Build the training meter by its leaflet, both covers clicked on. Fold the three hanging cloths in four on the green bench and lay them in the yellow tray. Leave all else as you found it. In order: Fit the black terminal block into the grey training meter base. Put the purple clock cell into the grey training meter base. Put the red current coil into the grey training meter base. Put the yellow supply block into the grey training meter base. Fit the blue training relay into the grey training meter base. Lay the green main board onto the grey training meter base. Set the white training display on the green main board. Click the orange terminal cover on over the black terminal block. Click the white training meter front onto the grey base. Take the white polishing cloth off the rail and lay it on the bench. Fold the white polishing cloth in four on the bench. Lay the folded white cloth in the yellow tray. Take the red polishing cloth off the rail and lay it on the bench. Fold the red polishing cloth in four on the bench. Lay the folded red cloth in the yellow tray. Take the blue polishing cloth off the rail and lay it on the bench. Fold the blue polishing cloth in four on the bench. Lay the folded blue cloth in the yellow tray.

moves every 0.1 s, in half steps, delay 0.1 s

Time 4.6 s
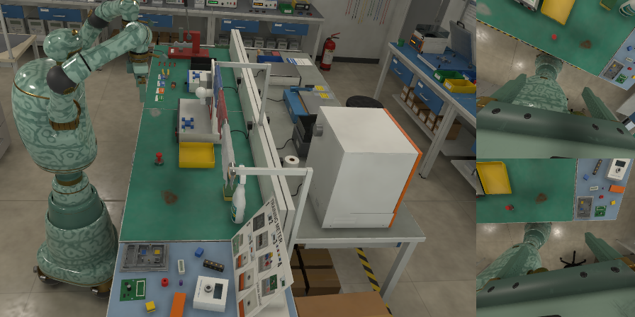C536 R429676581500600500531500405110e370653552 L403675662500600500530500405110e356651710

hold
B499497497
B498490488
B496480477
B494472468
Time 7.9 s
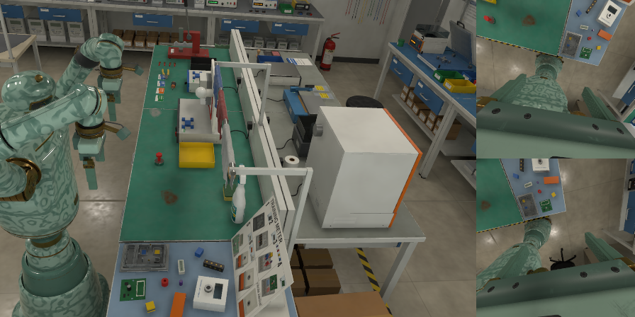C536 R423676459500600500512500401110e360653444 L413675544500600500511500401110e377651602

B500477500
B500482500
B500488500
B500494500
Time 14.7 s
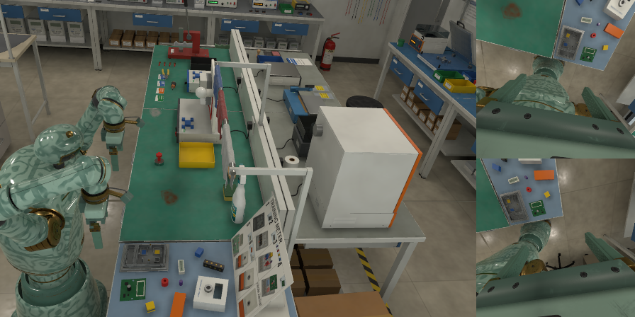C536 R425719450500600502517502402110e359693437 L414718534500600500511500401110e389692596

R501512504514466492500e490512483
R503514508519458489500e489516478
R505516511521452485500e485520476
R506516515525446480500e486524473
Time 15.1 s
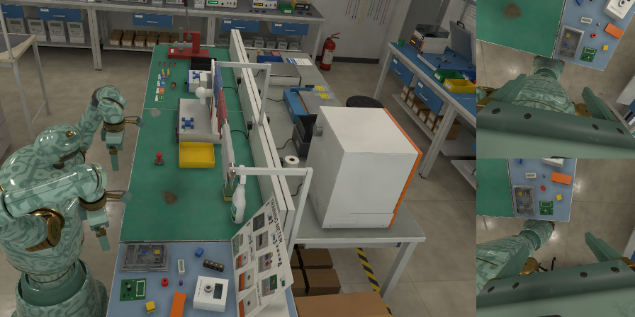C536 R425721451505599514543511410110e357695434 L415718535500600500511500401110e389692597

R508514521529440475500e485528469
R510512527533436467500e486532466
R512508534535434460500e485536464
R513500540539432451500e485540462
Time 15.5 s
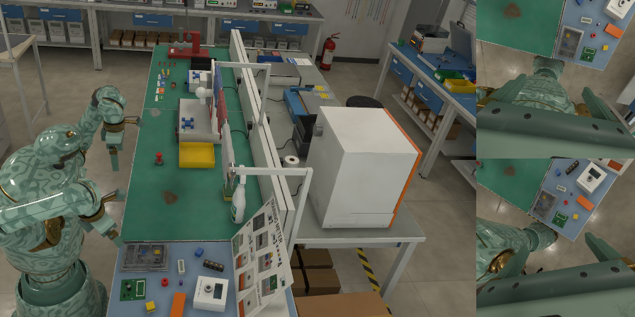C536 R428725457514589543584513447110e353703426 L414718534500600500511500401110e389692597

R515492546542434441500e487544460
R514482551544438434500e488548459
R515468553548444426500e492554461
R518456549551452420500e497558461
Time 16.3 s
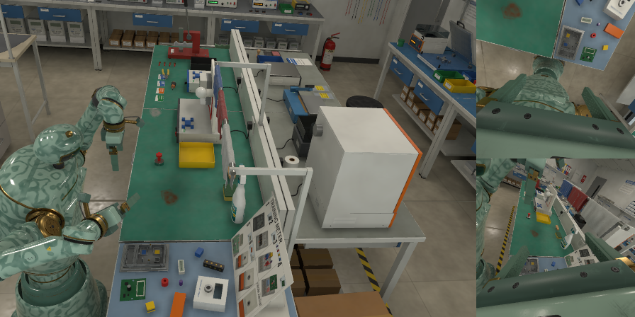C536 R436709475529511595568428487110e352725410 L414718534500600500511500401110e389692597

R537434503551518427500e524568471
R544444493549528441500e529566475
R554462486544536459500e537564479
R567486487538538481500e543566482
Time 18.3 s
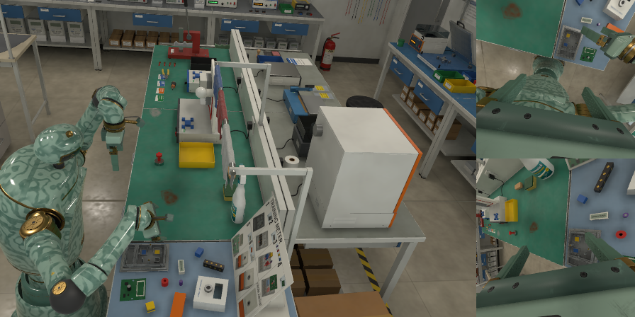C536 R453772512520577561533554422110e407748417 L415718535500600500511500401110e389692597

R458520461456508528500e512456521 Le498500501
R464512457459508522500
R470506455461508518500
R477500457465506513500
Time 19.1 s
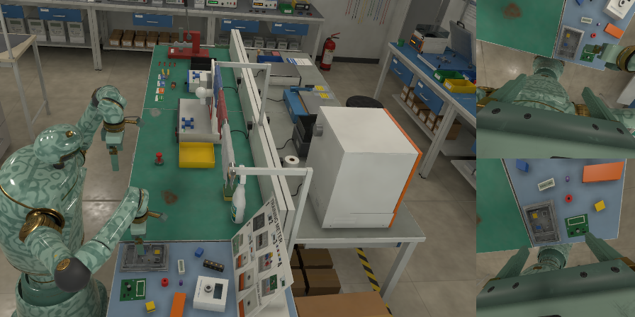C536 R441775495501599513513512402110e410733423 L414718535500600500511500401110e389691597

R492492479484502502500
R496492483488502501500e501492504
R496494488491502501500e503498505
hold
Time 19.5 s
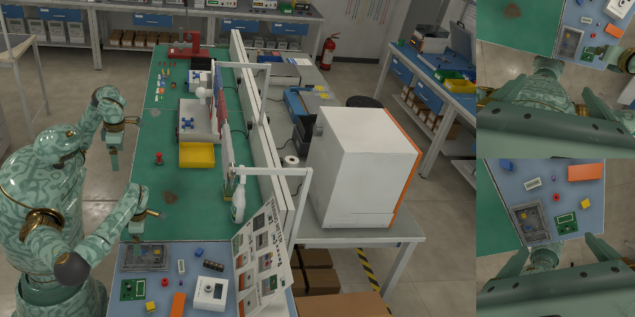C536 R440774491500600502511502401110e410730425 L414718535500600500511500401110e389691597

hold
hold
hold
hold
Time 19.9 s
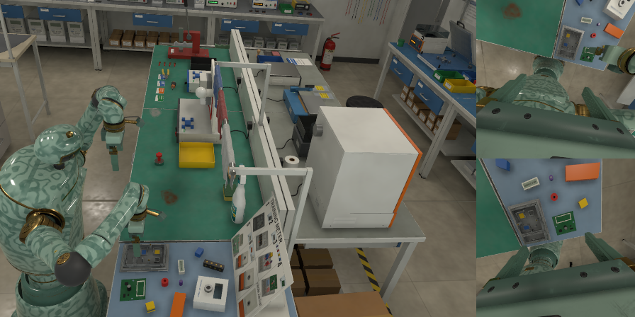C536 R440774491500600500511500401110e410730425 L414718535500600500511500401110e389692596

R496514512
R493532525
R489550537
R488560548499500498500
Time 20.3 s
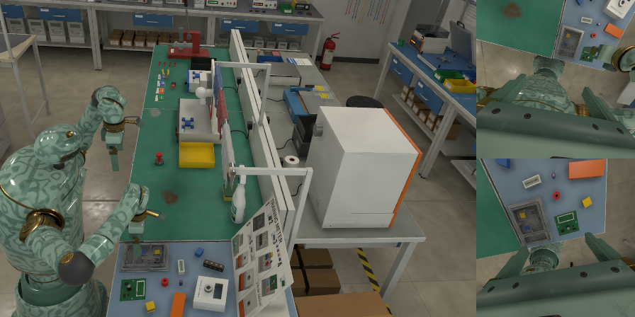C536 R439778494500600500511500401110e412731427 L414718535500600500511500401110e389692596

R487566554
R487568554
R485568552
R485568552
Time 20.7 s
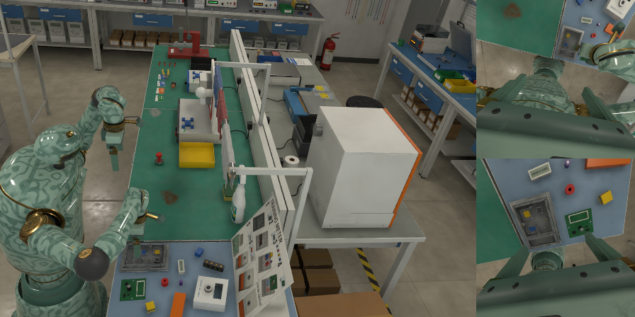C536 R436794506500600499511499401110e422735436 L415718535500600500511500401110e389692596

R487568554
R485566552
R488552543
R494536529
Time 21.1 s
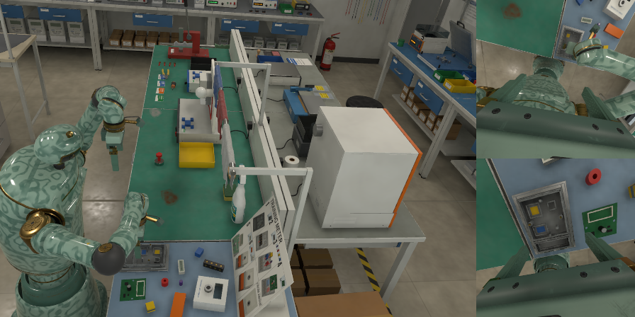C536 R434807516500600499511499401110e429740443 L415718535500600500511500401110e389692596

R498518514
hold
hold
hold
hold
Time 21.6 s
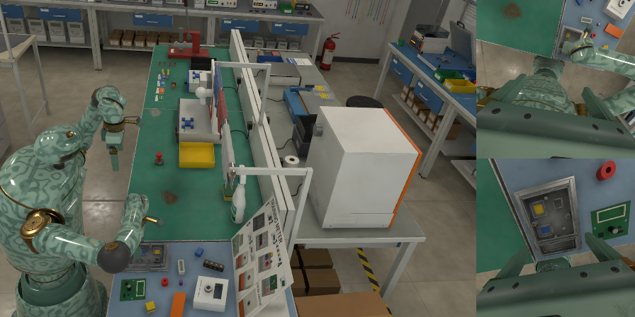C536 R433810519500600500511500401110e431742447 L414718535500600500511500401110e389692596

R522494497499502496500
R547488494500504490500
R572482488500506486500
R588478486500508483500
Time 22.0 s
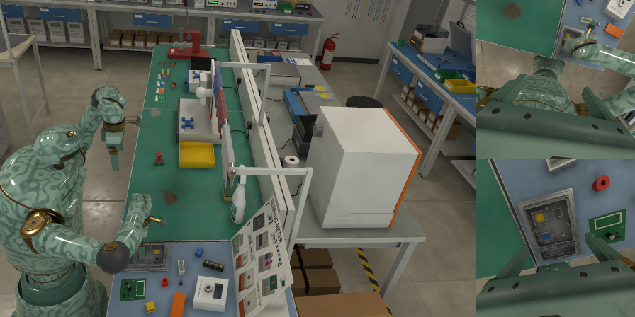C536 R440809518505600500509499400110e431742447 L415718535500600500511500401110e389692596

R598476487501508480500
R600474485502508479500
R600474485502508479500e500510497
R600474485501508480500
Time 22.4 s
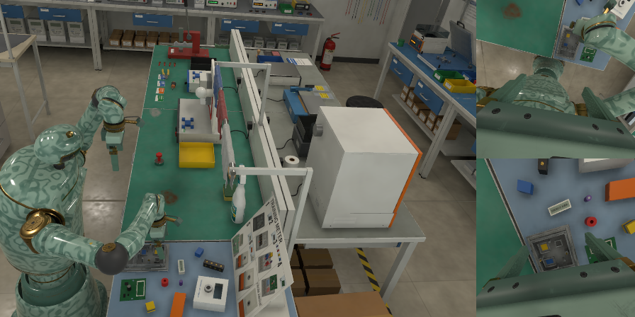C536 R460804514518598500503499400110e430741445 L415718535500600500511500401110e389692596

R600476485499508478500
R600476485501508477500
R600474485501508477500
R596474486501508480500
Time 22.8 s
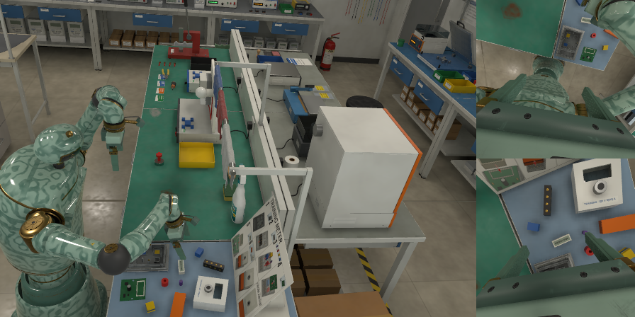C536 R484798511533594498496499400110e432744447 L415718535500600500511500401110e389691597

R578478489500506483500
R554484493501504487500
R527492496
R509496499499500496500
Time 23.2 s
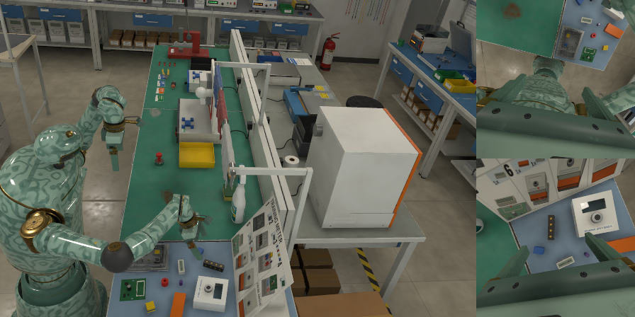C536 R496795509541591497493500400110e433745450 L415718535500600500511500401110e389691597

hold
hold
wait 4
R497498500
hold
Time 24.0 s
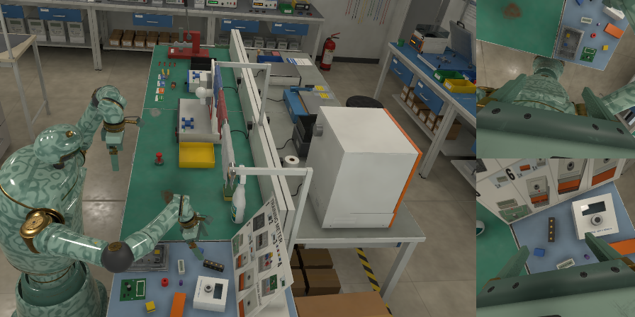C536 R496795509542591497493499400110e433745450 L415718535500600500511500401110e389691597

hold
R498498501
hold
R498500501501500502491
R502508503502504506500
R505520507504508512483
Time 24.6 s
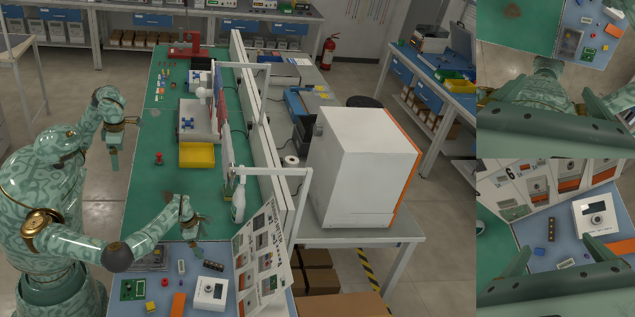C536 R496796509540591497492500400101e433745451 L414718534500600500511500401110e389691597

R506532513505512521500
R509538516504514527484
R510542517505514528500
R510542515506516530483
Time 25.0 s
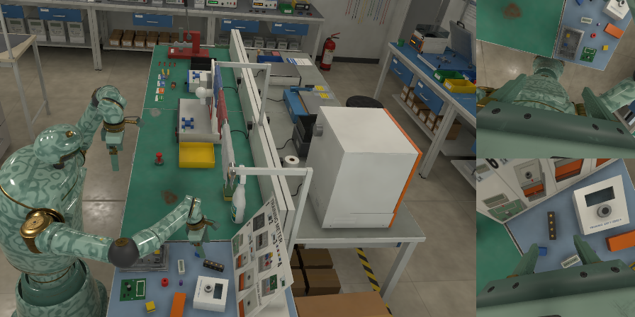C536 R498802511526597497484501401068e436747457 L415718535500600500511500401110e389691597

R510542515506516530500
R510538517507516527493
R508530514505512521500
R504520509503508515500
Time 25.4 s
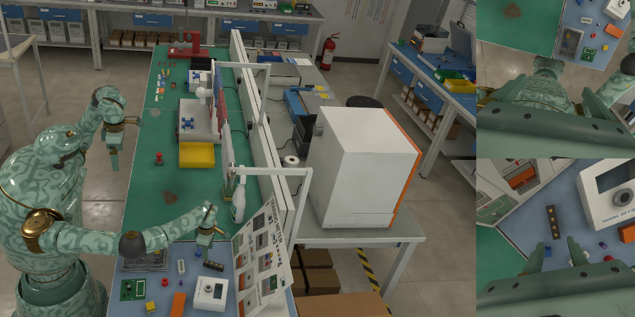C536 R500811515505600500472501404044e439752469 L415718535500600500511500401110e389691597

R501508504
hold
R500498500
R500498500500502500500
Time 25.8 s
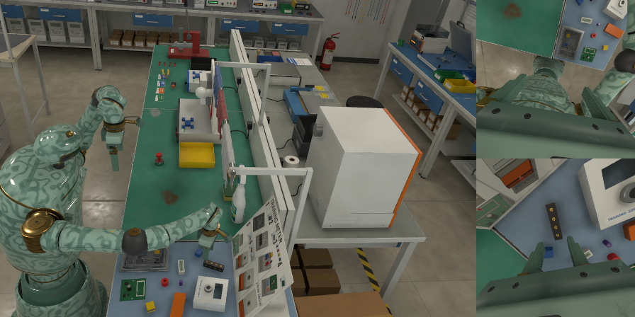C536 R500813515500600501470500405044e440755475 L415718535500600500511500401110e389691597

hold
hold
hold
R507506495499498498497
R514514492499498498493
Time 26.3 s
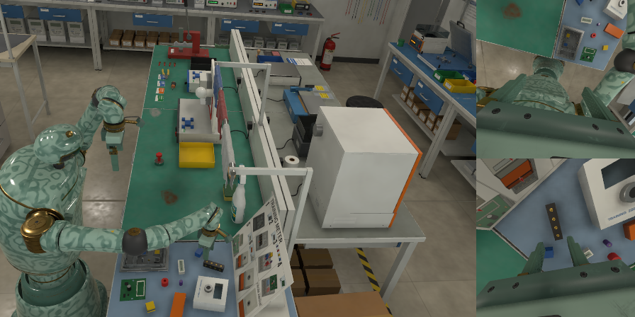C536 R501814515500600500470500405044e440755475 L414718535500600500511500401110e389691597

R524524488
R527530486
R521538488500498500500
R514540492499498498500
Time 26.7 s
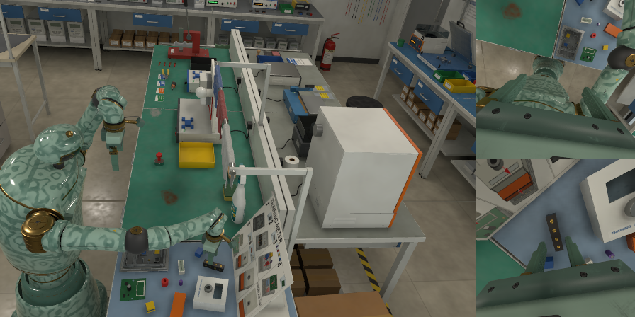C536 R505819513500600500470500405037e440758480 L415718535500600500511500401110e389691597

R507534495
R503524500
R500512500
hold
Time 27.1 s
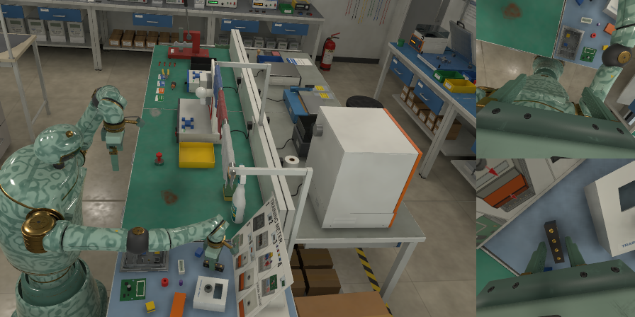C536 R507826512500600500471500404037e440763484 L415718535500600500511500401110e389691597

hold
hold
R500498500500500500492
hold
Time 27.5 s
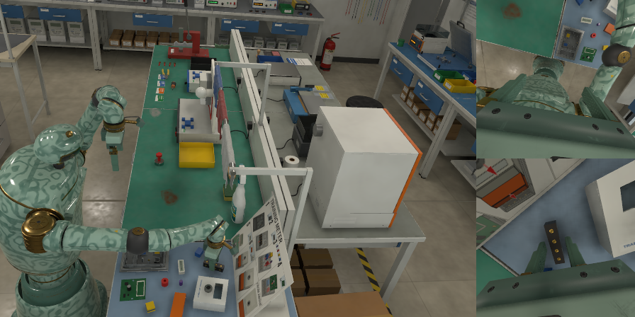C536 R507826512500600500471500404036e440763484 L415718535500600500511500401110e389691597

R498498501500500500492
hold
R499498498500500500492
hold
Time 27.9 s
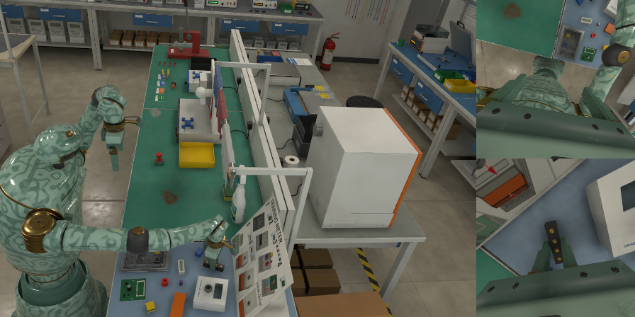C536 R507826512500600500471500404019e440763484 L415718535500600500511500401110e389691597

hold
R498498501
R498498501500500500492
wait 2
R496476501500498500500
R492452503500494500500
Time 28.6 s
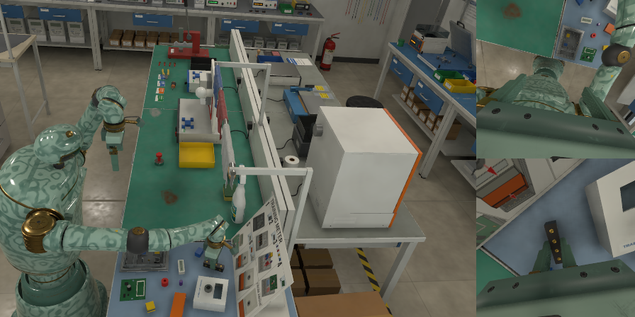C536 R507826512500600500471500404019e440763484 L415718535500600500511500401110e389691597

R482432503502488499500
R470430502500482500500
R461448501501474502500e496464446
R455472502501468502500
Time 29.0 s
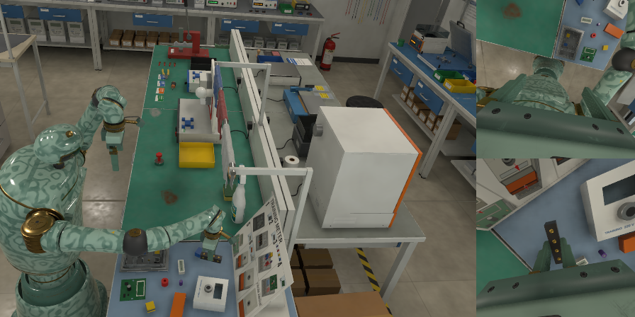C536 R503813513501600500481500402019e440757476 L415718534500600500511500401110e389691597

R451490503498464501500
R445496502498464501500
R443500503500464500500
R443500503501462502500
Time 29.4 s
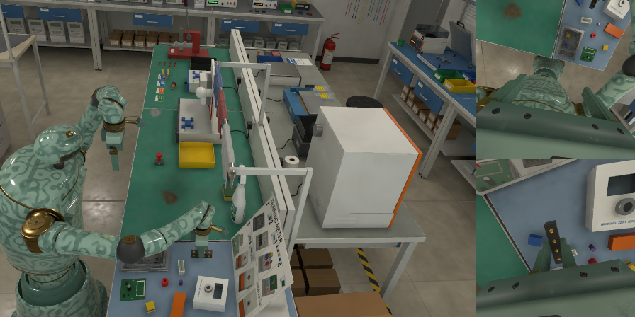C536 R491811514501600500509500400019e438753463 L415718535500600500511500401110e389692597

R443500503500462503500
R443498503498462501500
R443498503500464500500
R443498503500464500500
